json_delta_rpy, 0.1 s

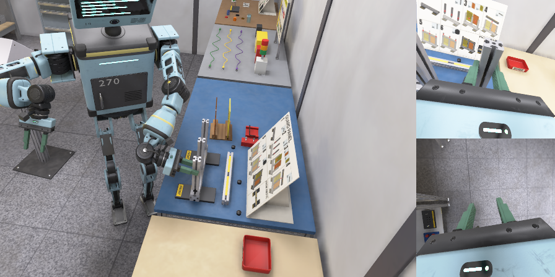R 407 -386 229, 33 -34 -88, -36 -91 21, 48. L 669 173 175, 47 85 -25, 88 -48 1, 30. Base. Camera 1479 -177 1043, -70 34 -63, 39 92 6

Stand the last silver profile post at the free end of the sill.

{"left": {"position": {"x": 0.0, "y": 0.2, "z": -2.5}, "grip": 0.00}}
